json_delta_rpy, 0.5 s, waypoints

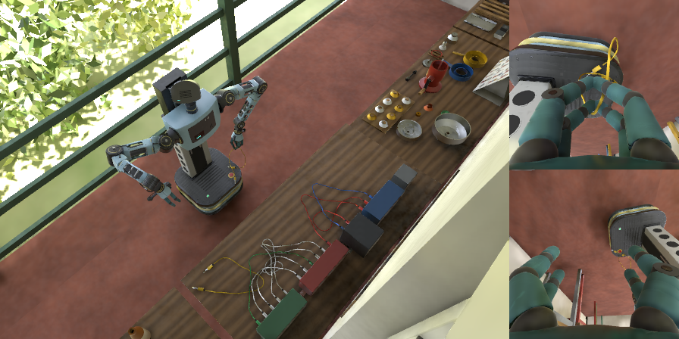R 296 -408 852, 5 26 -96, -98 18 0, 89, tips 19 -52 131, 19 52 131, -19 52 131, -19 -52 131. L 80 254 430, 6 -30 -95, 99 12 2, 0, tips 19 4 130, 19 -6 131, -19 -3 130, -19 7 130. Base. Camera 1329 -703 2594, -40 35 -85, 72 69 -5

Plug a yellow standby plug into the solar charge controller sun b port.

{"right": {"position": {"x": 0.5, "y": -0.4, "z": -0.3}, "rotation": {"roll": 0.1, "pitch": 0.0, "yaw": 0.0}, "grip": 0.80, "index": {"index_x": 0.0, "index_y": 0.4, "index_z": -0.7}, "middle": {"middle_x": 0.0, "middle_y": -0.1, "middle_z": 0.0}, "ring": {"ring_x": 0.0, "ring_y": 0.2, "ring_z": 0.0}}, "left": {"position": {"x": 69.0, "y": -38.2, "z": 14.0}, "rotation": {"roll": 17.3, "pitch": 3.5, "yaw": 3.8}, "thumb": {"thumb_x": 0.0, "thumb_y": -19.7, "thumb_z": -12.4}, "index": {"index_x": 0.0, "index_y": 30.5, "index_z": -20.7}, "middle": {"middle_x": 0.0, "middle_y": 29.0, "middle_z": -20.5}, "ring": {"ring_x": 0.0, "ring_y": -29.2, "ring_z": -19.5}}, "base": {"forward": 0.0, "left": 0.1, "turn_left": 0.0}}
